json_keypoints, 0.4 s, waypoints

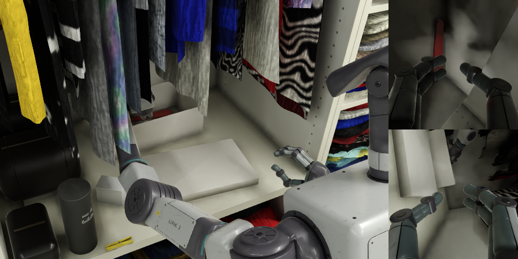R 503 -79 119, 91 42 1, 6 -15 99, 32, tips 0 -25 145, 12 24 146, -12 24 146. L 966 139 84, 71 -31 -63, 67 5 74, 21, tips 0 19 146, 12 -19 147, -12 -18 147. Camera -199 585 910, 70 -39 -60, -46 -89 4
{"right": {"points": [394.8, -130.4, 117.7, 501.9, -75.5, 93.3, 505.1, -83.4, 144.3], "thumb": [0.0, -25.0, 145.2], "index": [11.5, 23.6, 146.4], "middle": [-11.5, 24.0, 146.4]}, "left": {"points": [880.4, 176.0, 159.0, 979.6, 139.7, 98.5, 952.2, 137.5, 68.6], "thumb": [0.0, 19.3, 145.6], "index": [11.5, -18.7, 146.8], "middle": [-11.5, -18.3, 146.7]}}

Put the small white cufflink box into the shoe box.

{"right": {"points": [394.6, -130.5, 117.8, 501.7, -75.6, 93.6, 504.8, -83.5, 144.3], "thumb": [0.0, -24.5, 144.9], "index": [11.5, 23.9, 147.1], "middle": [-11.5, 23.5, 146.6]}, "left": {"points": [873.9, 188.7, 184.9, 976.5, 131.1, 149.7, 946.9, 128.9, 106.3], "thumb": [0.0, 25.3, 145.6], "index": [11.5, -24.7, 146.8], "middle": [-11.5, -24.3, 146.7]}}
